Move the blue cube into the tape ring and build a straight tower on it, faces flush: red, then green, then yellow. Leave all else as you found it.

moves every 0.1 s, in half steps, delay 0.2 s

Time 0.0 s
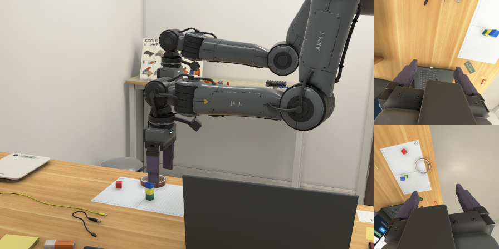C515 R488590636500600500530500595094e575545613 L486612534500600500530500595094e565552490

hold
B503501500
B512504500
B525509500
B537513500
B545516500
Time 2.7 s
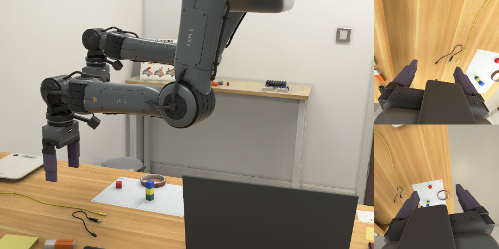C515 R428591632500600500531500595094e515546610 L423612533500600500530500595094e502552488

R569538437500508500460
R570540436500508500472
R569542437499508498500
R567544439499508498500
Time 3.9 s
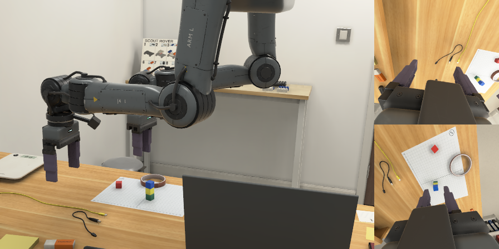C515 R469621593500600500547500588036e558552600 L423612533500600500530500595094e502552488

R511546488500506500500
R504534495
R502522499
R500510500
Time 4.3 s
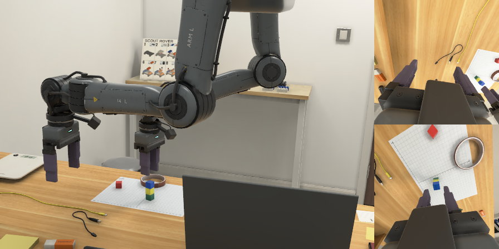C515 R474633588500600500552500585036e560552597 L423612533500600500530500595094e502552488

hold
hold
R500500500
hold
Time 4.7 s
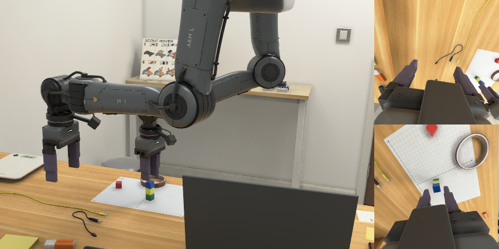C515 R475636588500600500552500585036e559552596 L423612533500600500530500595094e502552488

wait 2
R500516500
R500530500
R500530500
R501522502
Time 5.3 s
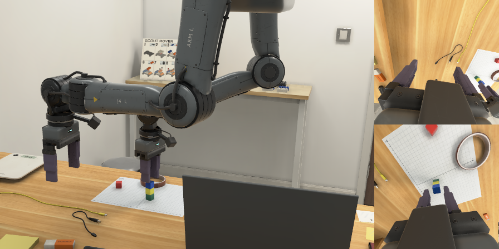C515 R475640588500600500552500585036e558552595 L423612533500600500530500595094e502552488

R500512500
hold
hold
hold
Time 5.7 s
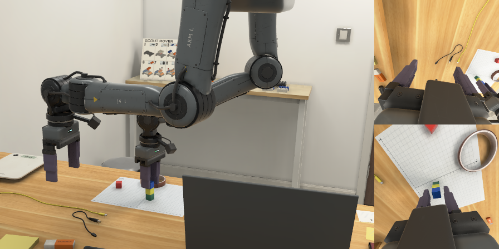C515 R475643588500600500552500585036e557552594 L423612533500600500530500595094e502552488

R501500502500500500477
hold
R500500500
hold
hold
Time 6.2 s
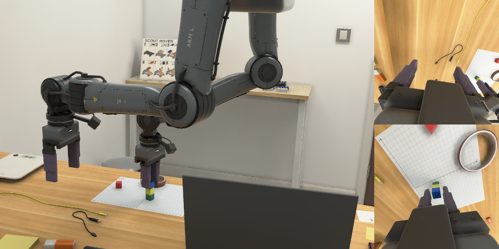C515 R475643588500600500552500585020e557552594 L423612533500600500530500595094e502552488

hold
R500500500500500500492
R501490504
R500478514
R501480540499500498500
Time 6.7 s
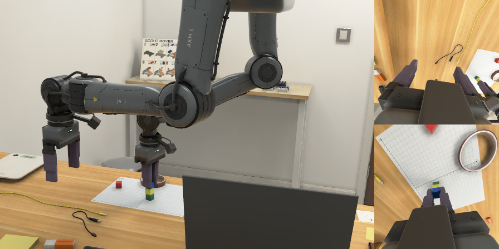C515 R475643588500600500552500585019e557552594 L423612533500600500530500595094e502552488

R500486566
R498494584
R498504592
R500512583
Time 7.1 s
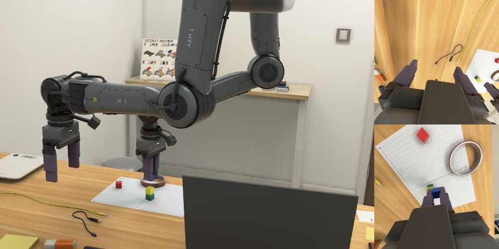C515 R475639597500600500552500585019e559552595 L423612533500600500530500595094e502552488

R500518570
R501524553
R500526539
R499524520
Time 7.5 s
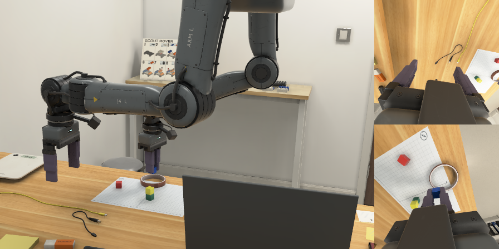C515 R475642617500600499552500585019e555553596 L423612533500600500530500595094e502552488

R500520507
hold
hold
R501500502
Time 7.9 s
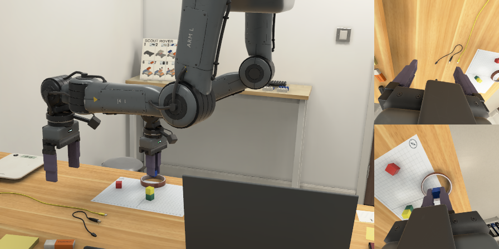C515 R475647621500600500552500585019e553553597 L423612533500600500530500595094e502552488

hold
R500502500
hold
hold
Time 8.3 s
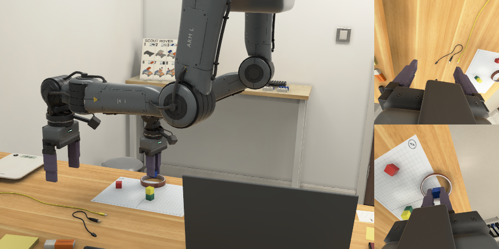C515 R475647621500600500552500585019e553553598 L423612533500600500530500595094e502552488

hold
R502508499
R500518497
R499522498
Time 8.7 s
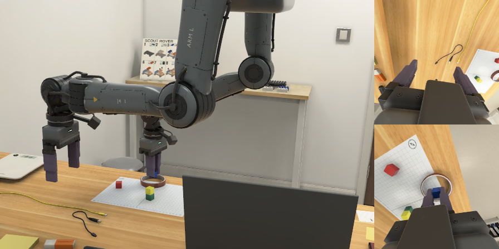C515 R475648621500600500552500585019e552553598 L423612533500600500530500595094e502552488

R500520500
R500516500
R500510500
R500506500
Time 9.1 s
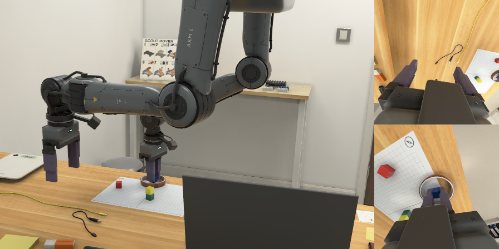C515 R475652621500600500552500585019e550553598 L423612533500600500530500595094e502552488

hold
hold
R500500500501500502517
hold
